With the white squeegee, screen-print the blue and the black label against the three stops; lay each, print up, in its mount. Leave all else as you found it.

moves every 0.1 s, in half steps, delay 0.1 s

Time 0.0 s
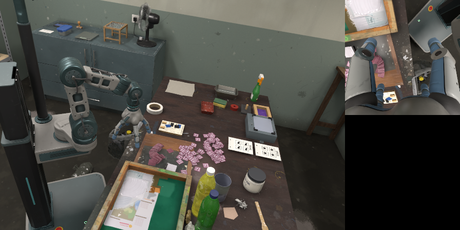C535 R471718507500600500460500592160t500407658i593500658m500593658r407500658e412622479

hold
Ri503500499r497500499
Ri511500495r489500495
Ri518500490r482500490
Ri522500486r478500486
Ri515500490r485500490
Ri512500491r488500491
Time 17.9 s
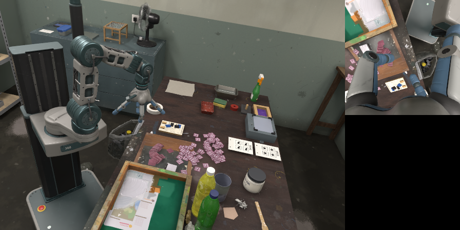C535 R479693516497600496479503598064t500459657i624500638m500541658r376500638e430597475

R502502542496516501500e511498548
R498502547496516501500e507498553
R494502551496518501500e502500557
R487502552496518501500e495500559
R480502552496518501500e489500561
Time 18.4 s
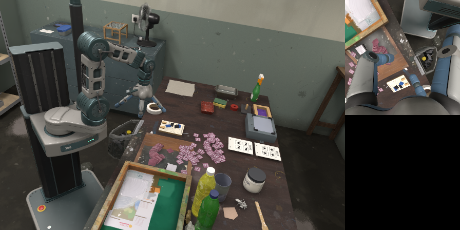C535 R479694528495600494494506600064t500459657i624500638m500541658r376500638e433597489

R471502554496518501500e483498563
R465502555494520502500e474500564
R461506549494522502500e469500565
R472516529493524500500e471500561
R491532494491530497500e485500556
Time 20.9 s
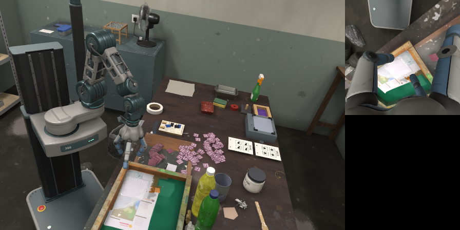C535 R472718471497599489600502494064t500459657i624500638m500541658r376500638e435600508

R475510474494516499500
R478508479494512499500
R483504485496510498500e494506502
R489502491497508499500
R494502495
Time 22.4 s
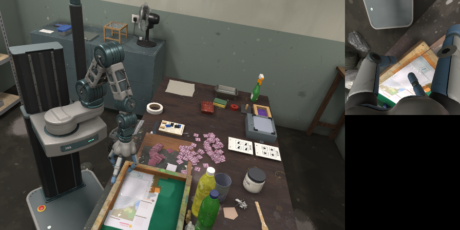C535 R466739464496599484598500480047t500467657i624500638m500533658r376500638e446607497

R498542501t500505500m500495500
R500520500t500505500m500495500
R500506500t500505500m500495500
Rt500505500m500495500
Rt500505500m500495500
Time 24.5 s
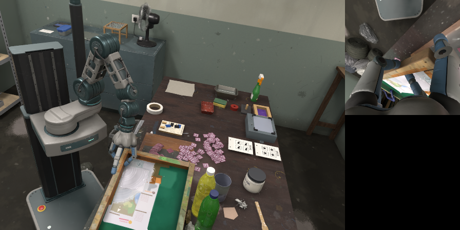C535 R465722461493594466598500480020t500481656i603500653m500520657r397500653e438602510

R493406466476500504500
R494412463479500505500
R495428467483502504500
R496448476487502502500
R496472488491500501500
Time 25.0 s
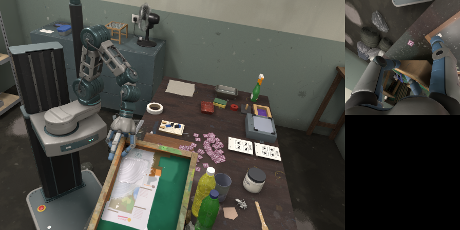C535 R463699452490586450598500480020t500481656i599500655m500520657r401500655e428598517

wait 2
R501496502
hold
Rt500520490i501500499r501500500
Ri487500505
hold
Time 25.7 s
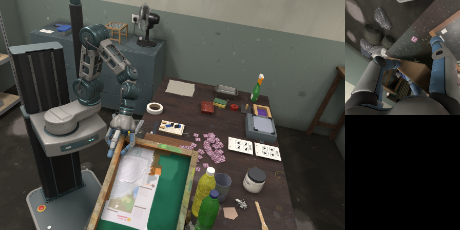C535 R463696450489584447598500480020t500481656i599500655m500520657r402500656e427598518

Ri487500505
Ri491500503
Ri493500501
Ri495500501
Ri495500500
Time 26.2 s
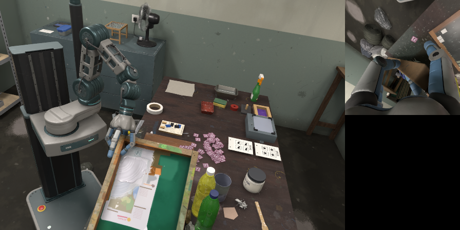C535 R463696450489584447598500480021t500481657i582500661m500520657r403500656e427598518

hold
hold
Rt500492497i498500499m500506499
Ri494500500
Rt500492497i493500501
R497504495t500488500i486500502m500506499
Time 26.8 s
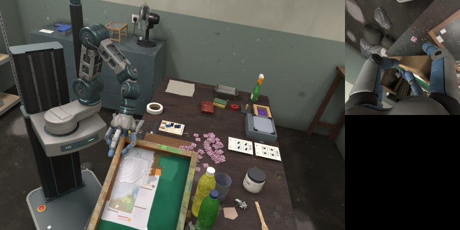C535 R463696451489584446598500480030t500474654i577500660m500524656r403500656e427598518

R495504493t500487502i485500502m500507500
R495502493t500491503i485500502m500508501
Ri485500501m500510501
Ri485500501m500509501
Ri485500501
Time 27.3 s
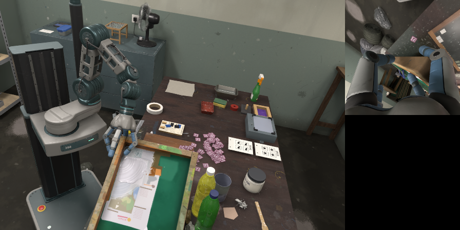C535 R463696451489584446598500480054t500461657i567500661m500535656r403500656e427598518

Ri485500500
Ri486500500
Ri487500500
Ri488500499
R493490483
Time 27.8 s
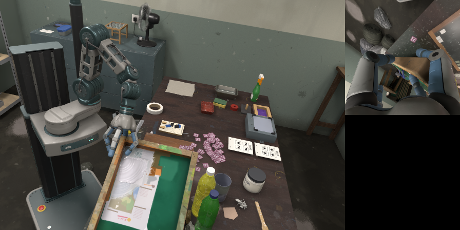C535 R463696451490584447598500480059t500461657i558500660m500539656r403500656e427598518

R491470470504502499500i491500499
R487444453509502499500i492500499
R484422438511502498500i492500498
R482410428507498495500
R481408423501494494500i491500498
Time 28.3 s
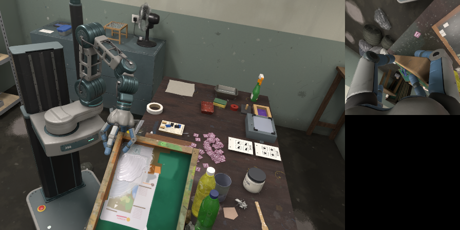C535 R461683442491587451598499480059t500461657i553500658m500539656r403500656e423597518

R478410423497492492500i490500498
R478414418496492491500
R477416414495492489500i490500499
R475420410496494488500
R475424408496496488500
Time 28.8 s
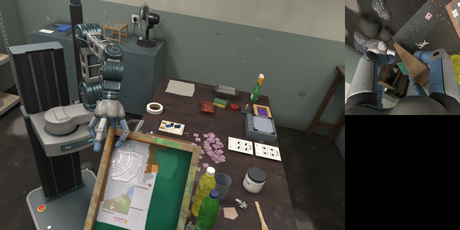C535 R457660422501586449599491487059t500461657i551500657m500539656r403500656e421597517

R473430404496498488500i492500500
R472436400496498488500i494500500
R471442398498500489500i497500500
R471450394499502491500i499500500
R471456391500504490500i500500499
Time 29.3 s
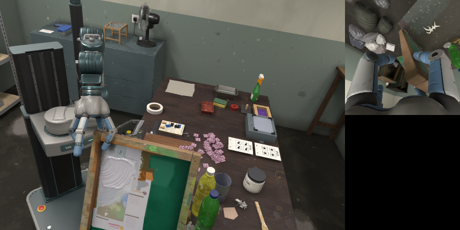C535 R451643397510585448597481488059t500461657i551500658m500539656r403500656e428596503

R470464389499504488500i499500498
R469470388500504490500
R471476387502504492500i494500498m500499501e490518369
R471482384504504492500i490500499
R469490385504504492500i487500499
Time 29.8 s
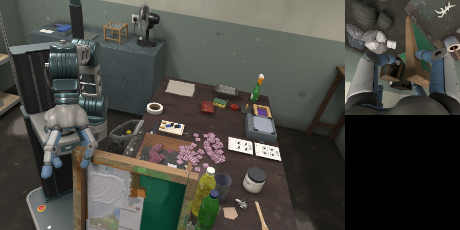C535 R444635368514585449595474483059t500461657i556500657m500539657r403500656e429598473

R469496385504506492500
R472502396505504494500
R475504415502502496500i490500501m500498498
R480506436499502496500m500500498
R486506451i488500500
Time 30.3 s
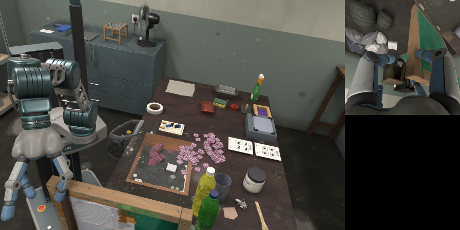C535 R437634342515587453593471476060t500461657i558500658m500540657r403500656e420604438

R492496464499498498500i486500499m500497497
R494476477m500495498
R497460499i486500499m500494498
R500458524m500499501
R508464550i487500499m500501501
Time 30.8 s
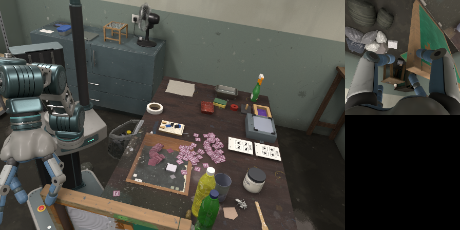C535 R436629338516587453592470476056t500461657i556500658m500536655r403500656e412604428

R514474570500500500500i492500499m500503502
R516484569
R514492551t500500501
R508498529m500500501
R504500512m500500501
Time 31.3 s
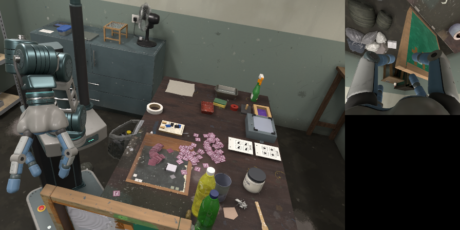C535 R439624353516586452592469476059t500461657i545500657m500539657r403500656e413599441

hold
hold
hold
R510512522501496502500t500506500i529500503m500494500r473500482
R520526547504494502500t500512500i579500481m500488500
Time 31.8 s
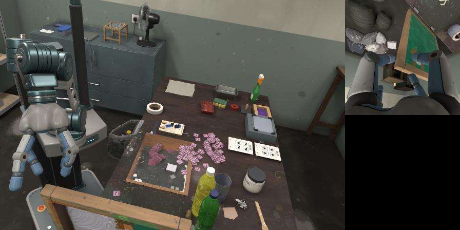C535 R439624354516587453592470476058t500461658i546500657m500539657r402500655e413599442

R533538577505492504500t500513500m500488500
R537548593506490505500t500505500m500495500
R541556605507490507500t500507497i515500490m500490496r499500500
R542556607508490509500t500503500i505500495m500495500r499500499
R542556607508490509500t500508497i499500500m500489496r502500502
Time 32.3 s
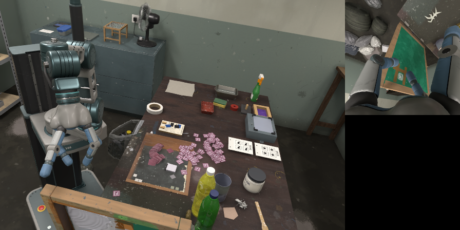C535 R449636376518589459595474484030t500476656i622500640m500525656r376500638e426598466

R541558605508490509500t500514494i497500503m500480490r505500504
R542558607508490509500t500502499i501500499m500497499r501500500
R542556607510490508500t500504498i497500503m500493497r503500503
R542556607510488508500t500491505i503500497m500512507r496500497
R544558606510488508500i502500498
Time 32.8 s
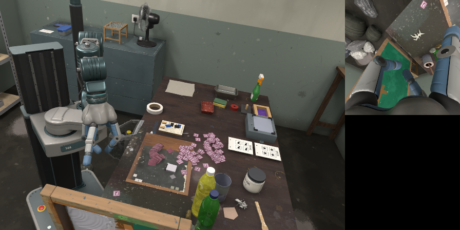C535 R460652405516593467598481491010t500484654i621500641m500513652r379500641e430597493

R545558608507488507500
R544558606507488507500
R544556606509488506500
R544558603510490508500
R545558605509490506500
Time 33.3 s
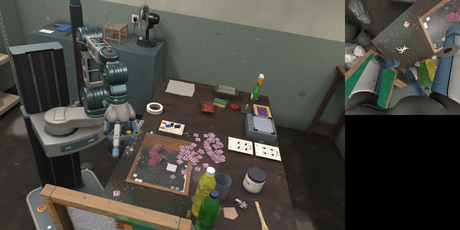C535 R472667433513596475599487501027t500477658i624500638m500523658r376500638e425598509

R544558606509488506500
R544556606509488506500
R544556606509488506500
R544558606508490504500
R542558607507490503500
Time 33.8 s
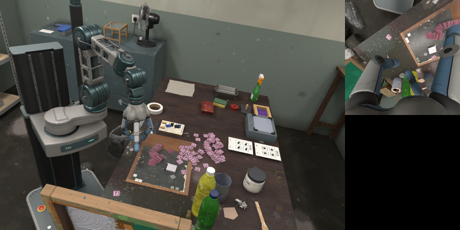C535 R483683462509598483599492510027t500477658i624500638m500523658r376500638e422597513

R542556607507490503500
R542556607508492504500
R542556607507492503500
R542556607506492501500
R540554608506494501500
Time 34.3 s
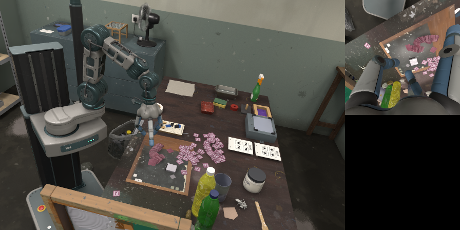C535 R495698490507599489598495517027t500477658i624500638m500523658r376500638e429598515

R540554608507494503500
R542556607504494502500
R542556607504492502500
R543556609506492501500
R542556607506494501500
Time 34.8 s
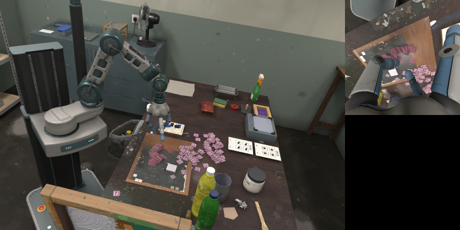C535 R505713519504600493597498523027t500477658i624500638m500523658r376500638e445603522

R542556607506494501500e556544549
R542554607506494501500e553552553
R542554607507494503500e552558551
R544554606506494501500
R543554604506494501500
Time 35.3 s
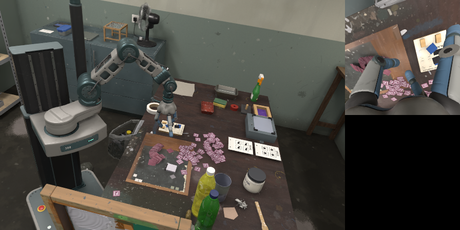C535 R516728548501600497596500527027t500477658i624500638m500523658r376500638e460616535

R538550598506494501500
R531538573506494501500
R524526549
R513512523
hold
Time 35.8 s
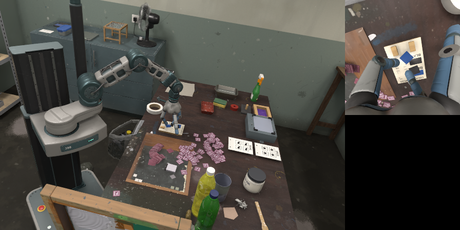C535 R524739569499600499595501532027t500477658i624500638m500523658r376500638e470631545

hold
hold
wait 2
R502498499
hold
R502498499
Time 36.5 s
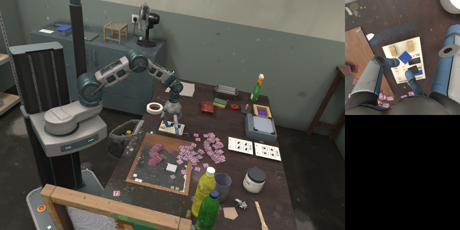C535 R524739569500600500595500532027t500477658i624500638m500523658r376500638e470632545

hold
hold
hold
R495510506511500509500
R489522512520500515500
R491526508517502515500
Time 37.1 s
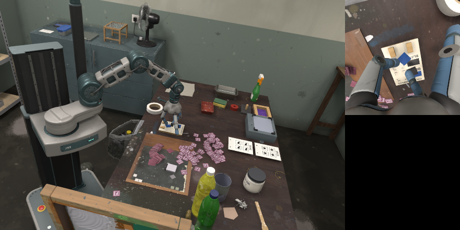C535 R523740570496600505595502532027t500477658i624500638m500523658r376500638e471632544

R491524508510500508500
R495522506505500504500
R497518502
R500510500
Rm500501500
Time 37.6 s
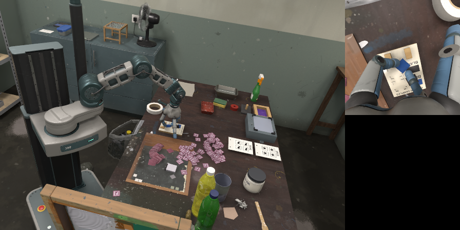C535 R522745572491599511595505531026t500477657i624500638m500522657r376500638e476637541

Rt500499500
hold
Rm500502501
R499502498
R499498498
R499496498t500498500m500503501
hold
Rt500499500m500501500
